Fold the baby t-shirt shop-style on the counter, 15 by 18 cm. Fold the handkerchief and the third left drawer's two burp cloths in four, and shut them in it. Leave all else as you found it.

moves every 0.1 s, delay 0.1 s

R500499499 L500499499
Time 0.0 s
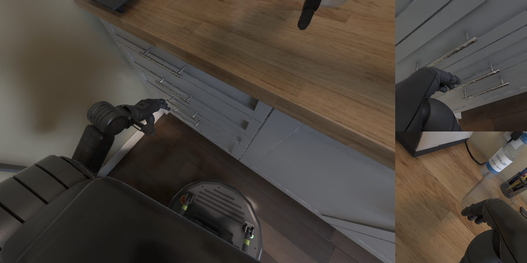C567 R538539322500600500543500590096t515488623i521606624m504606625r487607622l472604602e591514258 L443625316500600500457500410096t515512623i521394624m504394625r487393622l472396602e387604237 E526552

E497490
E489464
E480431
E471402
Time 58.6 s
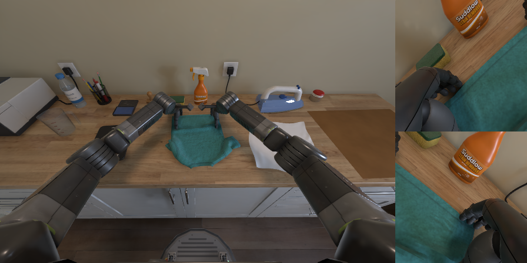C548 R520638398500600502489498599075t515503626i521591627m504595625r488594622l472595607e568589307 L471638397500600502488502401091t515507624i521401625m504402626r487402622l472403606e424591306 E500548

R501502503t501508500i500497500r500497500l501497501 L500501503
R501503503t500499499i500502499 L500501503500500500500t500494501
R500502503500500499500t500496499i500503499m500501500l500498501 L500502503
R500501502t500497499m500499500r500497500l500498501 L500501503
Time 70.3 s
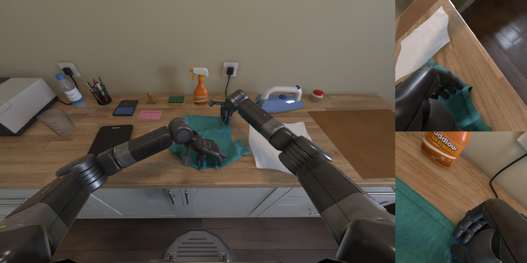C548 R533638400500600500500500600009t515534624i521559625m504558625r487560622l472562609e571589306 L509638329500600500400500497076t514497625i521407626m504405625r487410622l472408608e415599298 E500548

R500500501500499500500 L499501489499503500500m500502500r500502500l500502501
R500501501 L499501490
R500501501500499500500 L499501491
L499501493500501500500
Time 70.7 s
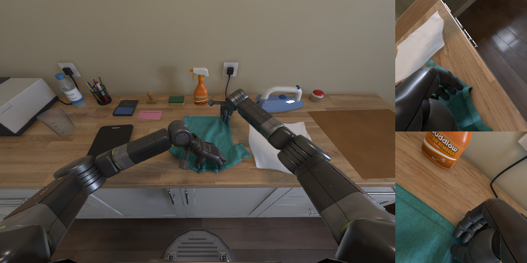C548 R533638401500600500499500600009t515534624i521559625m504559625r487560622l472562609e571588306 L509638326500600500400500499076t514498625i521408626m504407625r487412622l472410609e414599297 E500548

Rt500500501m500503501
Ri500502501 L499501497
hold
hold
Ri500502500m500501500
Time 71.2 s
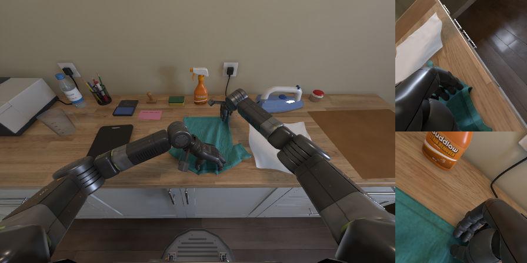C548 R533638401500600500499500600011t515534625i521559625m504560625r487560622l472562609e570588307 L508638325501600500400501500076t514498625i521408626m504407625r487412622l472410609e414600296 E500548

Lt501500500
Rt500500499
R500499499 L500499499
R500496499 L500496499
R500491499m500500501 L500492499
R501487499m500499500 L500487498
R500485499i500499500 L499485498
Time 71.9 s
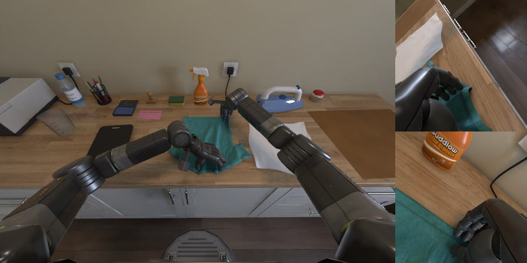C548 R533636401500600500499500600011t515534624i521561626m504561626r487560622l472562609e571587306 L508637324500600500400500500075t515498625i521408626m504407625r487412622l472410609e414599297 E500548

R500484498 L499484499t500507499i500494499m500494500r500489500l500491496
R499485499 L500486499t500508499i500493499m500493500r500488500l500490496
R500487499 L500488499t500507500i500494500
R500492499 L500492499
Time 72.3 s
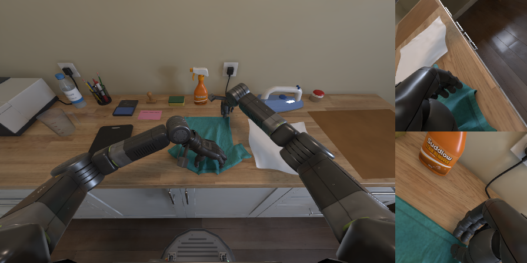C548 R533631401500600500499500600010t515535624i521560626m504560625r487560622l472562609e572586307 L508631324500600500400500500088t515504624i521402625m504401625r487402622l472402606e414597298 E500548

R500496499
hold
hold
R501497495500499500500t500497501i500503500m500502500r500503500l500503500 L497498501500498500500t500495500i500505500m500506500r500505500l500504502
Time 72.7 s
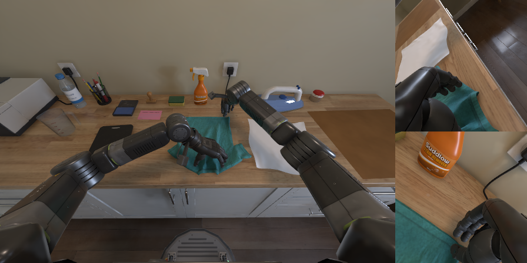C548 R533630401500600500499500600010t515535624i521560626m504560625r487560622l472562609e572585307 L508630324500600500400500500091t515506625i521400626m504400625r487400622l472400605e414596299 E500548

R504496490500498500500 L493496503500496500500t500489500i500510500m500511500r500510500l500509504
R507495484501497500500t500497500m500502500 L488495505500494500500t500489499i500510499m500512500r500511500l500510504
R508494481501496500500 L485494507500493500500t500490499i500509499m500512500r500511500l501511502
R509493477500496500500 L482494509500491501500t500489500i500511500m500512500r500511500l501511501
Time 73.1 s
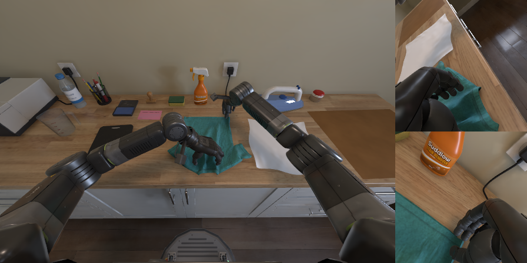C548 R535628396500600501495499600016t515532624i521562626m504562625r487563622l472565609e579588304 L504628326500600500400500493066t515494624i521412625m504414625r487413622l472412609e410596297 E500548

R510493475499495500500 L481494510500489501500t500488500i500513500m500512500r500512500l500511500
R510494473500495500500 L480494510501489500500t500488500i500512500m500512500r500512500l500511500
R510495473500495500500 L480494510501489500500t500490500i500512500m500512500r500512500l500511500
R510496472500495500500 L480496510500489500500t500491500i500512500m500512500r500513500l500511500
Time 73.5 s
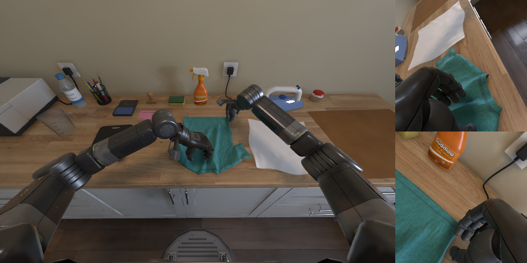C548 R539626386500600501488499599016t515531624i521562626m504562625r487563622l472565609e589590298 L496626331500600500402500478037t515480624i521428625m504429625r487428622l473427609e404594295 E500548

R510496472499495500500e524499485 L480497511500489500500t500491500i500510500m500505500r500506500l500504500
R509497473499495500500 L481497510500489500500t500491500i500505500m500505500r500505500l500505500
R508497473500495500500 L481497510500489500500t500496499i500503499m500503499
R508499472500494500500 L481499511500489500500t502482494i500511497m500508498
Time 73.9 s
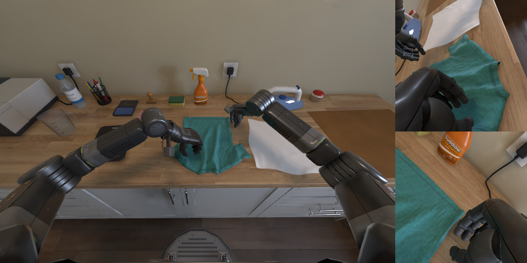C548 R543625375500600500481500598016t515531624i521562626m504562625r487563622l472565609e598590291 L489625336500600500407500463018t515470624i521437625m504437625r487436622l472434610e399593292 E500548

R508499472500494500500 L480499511500489500500t500499500i501500500m501500500
R508500472500495500500 L479500511500489501500t501489497i500505499m500502499
R507500472500495500500 L478501512500489501500t499508503i500495502m500497501
R507501472499495500500 L478502513500489500500t499505502
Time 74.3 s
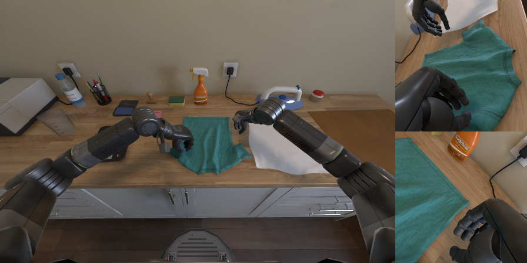C548 R546626364500600501474499597016t515531624i521562626m504562625r487563622l472565609e606590284 L481626341499600500414499449006t516462622i521442624m504440624r487437622l472435609e395593290 E500548

R506501472499495500500 L478502513501489500500i500496501
R506503472500495500500 L480503512501489500500
R506504472500494500500 L482504511500489500500t500501500
R506505473500494500500 L485505509500489500500
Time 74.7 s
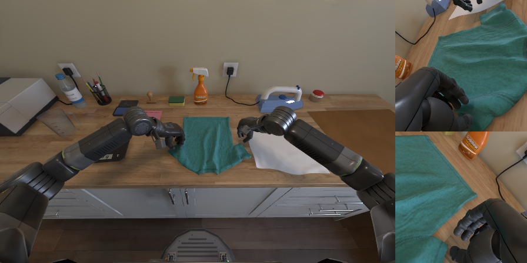C548 R549627353500600501467499594016t515531624i521562626m504562625r487563622l472565609e613589276 L473627346500600500423500436015t515468624i521438625m504438625r487437622l472435609e391592287 E500548

R506507474499493500500 L487506507500489500500
R504511480499494500500 L491510505500490500500
R503514487500495500500 L494513504500492500500
R502515493500497500500 L497514502501495500500
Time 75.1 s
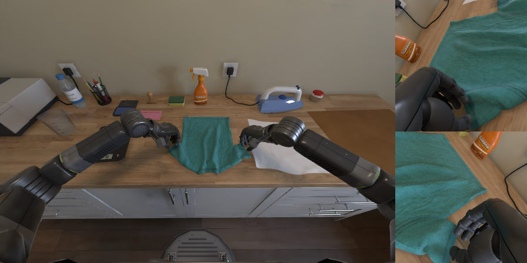C548 R550631345500600500459500591016t515531624i521562626m504562625r487563622l472565609e618588269 L469631349500600500432500426016t515469624i521438625m504438625r487437622l472435609e390594285 E500548

R501512496 L498512500
R499506499500499500500 L499507499500499500500
R499502499
hold
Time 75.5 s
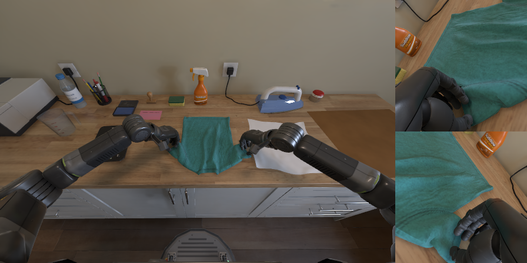C548 R551635344500600500457500591016t515531624i521562626m504562625r487563622l472565609e618589268 L468635349500600500434500425016t515469624i521438625m504438625r487437622l472435609e391596284 E500548

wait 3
R500500499 L500500499
R500503499 L501503499
R500506499 L501506499
R499507499 L501507499
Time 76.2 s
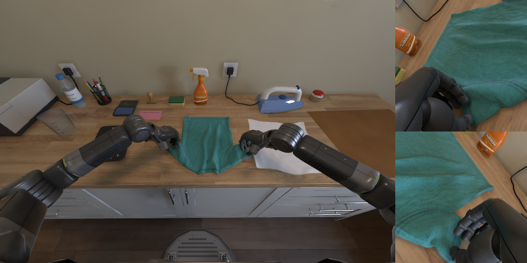C548 R551636344500600500458500591016t515531624i521562626m504562625r487563622l472565609e618589268 L469636349500600500434500425016t515469624i521438625m504438625r487437622l472435609e391596283 E500548

R499505499 L500506499
R499503499 L500503499
R500501499 L500502499
R500501499 L500501499
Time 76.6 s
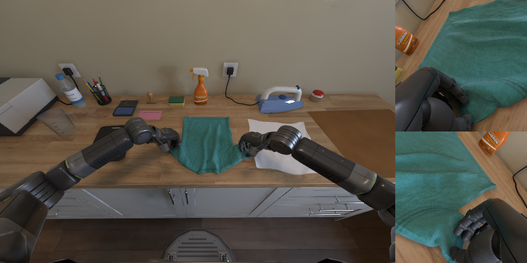C548 R551638344500600500457500591016t515531624i521562626m504562625r487563622l472565609e618590267 L469638349500600500434500425016t515469624i521438625m504438625r487437622l472435609e391597283 E500548

R500502499 L499501499
L499501499
R500501499
Rm500501500
Rt501500500
L500502499
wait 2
Rt501500501 L499501499m500499501
L498501499
L496501499500499501500
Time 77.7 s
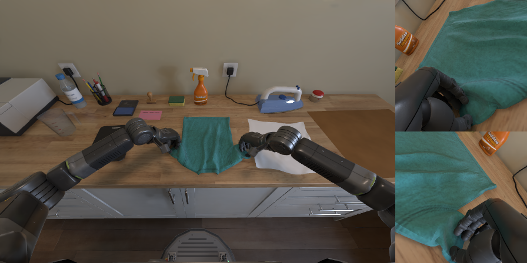C548 R551638345500600501458499591016t515531624i521562626m504562625r487563622l472565609e618590268 L469638350500600500434500425016t515469624i521438625m504438625r487437622l472435609e391597283 E500548

R500501500 L493502498500498501500t501501501
R500501500500499500500i500500499 L491501497500497500500i500499501
R500501500500498500500 L490501497500497500500
R501501500 L489502497500496500500t500501500
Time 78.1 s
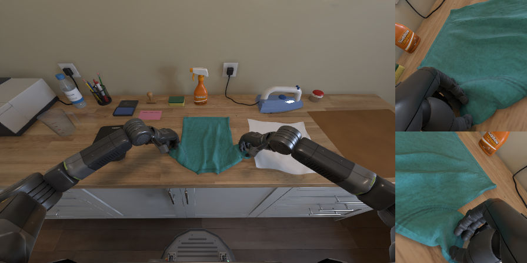C548 R551638345500600500457500590016t515531625i521562625m504562625r487563622l472565609e617590268 L466638349500600501436500423016t516469625i521437626m504437626r487437622l472435609e389597281 E500548

R501501500500498500500 L489502497499496500500
R501501501t499500499i500500501 L488502497499496500500i500500499
L488502497499496501500t499501500
R501501501500499500500 L488501497500497501500i500500499
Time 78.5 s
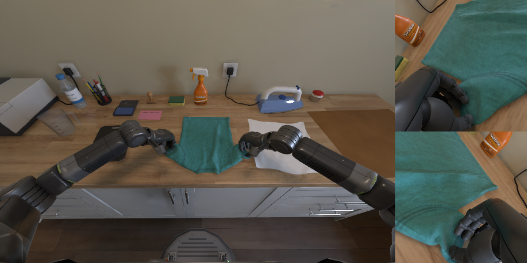C548 R551638345500600500455500589016t516532624i521563625m504562625r487563622l472565609e618590268 L463638348500600500440500420017t516469625i521437626m504437626r487437622l472435609e387596279 E500548

R501500500500498500500 L488501497500497500500
R501501500500498499500 L489501497500496500500
R500501500500498499500t499499500 L490501497500496500500i500501500
L491501497499497500500
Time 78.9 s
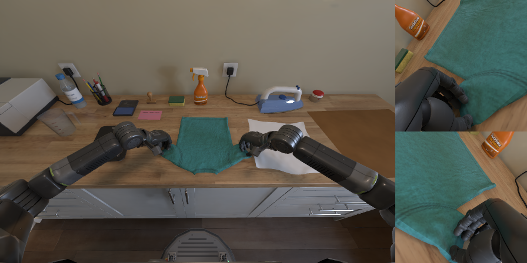C548 R552638345500600500453500588016t515532624i521562625m504562625r487563622l472565609e618589268 L459638347500600501444500417017t515469625i521437625m504437626r487437622l472435609e385596276 E500548

R501501500500499500500m500500501 L492501498499498500500
L494502498500498500500
Rt499500501i500501500 Lm500500499
R500501500 Li500500501
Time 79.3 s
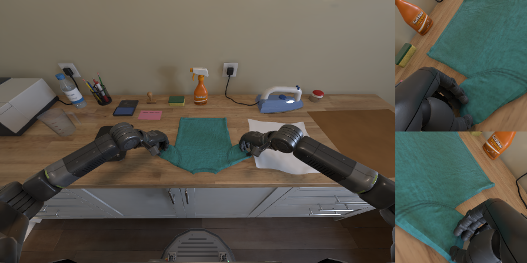C548 R552638345500600501452499588016t515531624i521562625m504562625r487563622l472565609e618589268 L456638347500600501446501416016t515469624i521438625m504437625r487437622l472435609e383595275 E500548

Lt499501500
hold
Lm500500501
R501499500 L498500500
R501496500m500501500 L498497500499500501500
R500492500t500499500 L499492500
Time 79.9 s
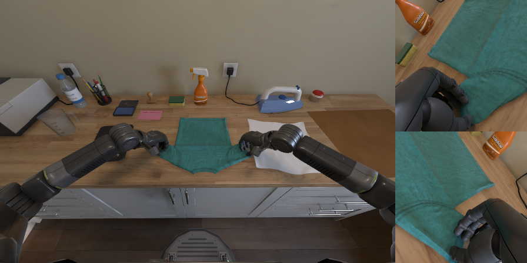C548 R552638346500600500452500588016t515532625i521563625m504562626r487563622l472565609e618589268 L456638347500600500447501415016t515469624i521438626m504438625r487437622l472435609e383595275 E500548

R499488500 L500488500i499500499
R499485499 L500485499i500500499
R500484499 L499485499
R500485499 L500486499t501500500
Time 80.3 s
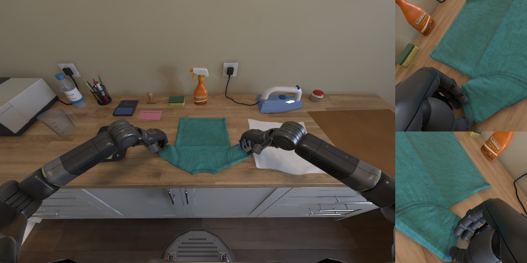C548 R552634345500600500452500588017t515531625i521563625m504563626r487563622l472565609e619587268 L456634346499600500447500415017t514469624i521438625m504437626r487437622l472435609e383593276 E500548

R500489499t500501500 L500488499
R500492499m500499500 L500492499
hold
L500498499
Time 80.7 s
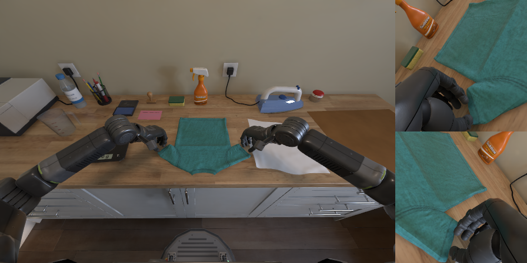C548 R552630345500600500452500588016t515531625i521563625m504562626r487563622l472565609e619586269 L456630346499600500447500415017t515469624i521438625m504437626r487437622l472435609e382592277 E500548

hold
hold
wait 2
R499497504t500498500i500502500m500502500r500502500l501502500 L507497499500502500500t500503500i500497500m500497500r500497500l500497500
R498495509500501500500 L516494498500505500500
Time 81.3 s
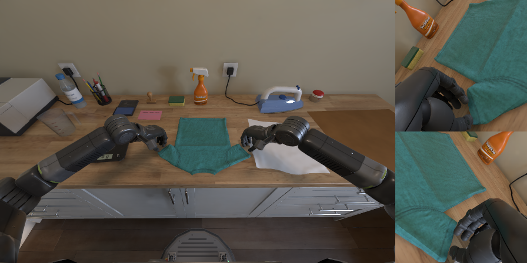C548 R552630346500600500452500588016t515531625i521563625m504562626r487563622l472565609e619586269 L457630346499600500446500416018t515470624i521437625m504437626r487436622l472435610e383592277 E500548

R497492517500502500500i500501500 L527491497500509500500t500502500
R497491522500503500500 L536489496500512500500
R495489527500503500500 L543488495500514500500
R494490529500503500500 L548488495500516499500
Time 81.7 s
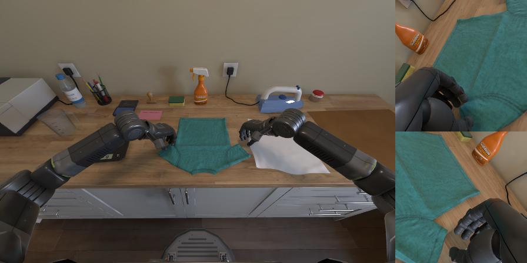C548 R551627355500600500455500589019t515530625i521564625m504564626r487565622l473567609e614587276 L470626345499600500434499425022t515472624i521435625m504435626r487434622l472432610e390594285 E500548

R492491530500504500500 L550490496500517499500
R491492530500504500500 L551492496500516499500
R490493530500504500500 L552495497501514500500
R490495531501504500500 L551498498501512500500
